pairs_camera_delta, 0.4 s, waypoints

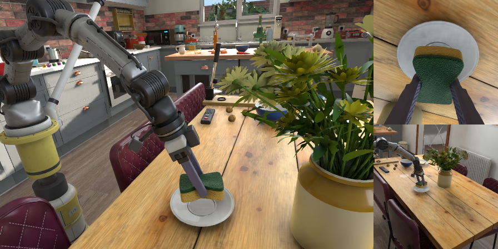R 32 132 500, 43 83 36, -1 -39 92, 44. Camera 389, -6 -92 -39

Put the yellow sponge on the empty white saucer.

position x=+1 y=+24 z=+10 grip=-2
